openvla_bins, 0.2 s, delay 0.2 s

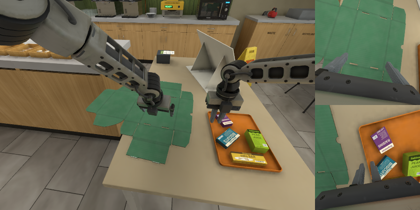R 236 59 546, 0 77 64, 99 8 -9, 18. L 0 26 570, 11 38 92, 97 16 -18, 110. Base. Head 0 40. Camera 1241, 0 -77 -64

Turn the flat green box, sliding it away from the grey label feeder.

128 128 128 128 128 128 42 127 138 138 128 128 128 255 128 128 128 128 128
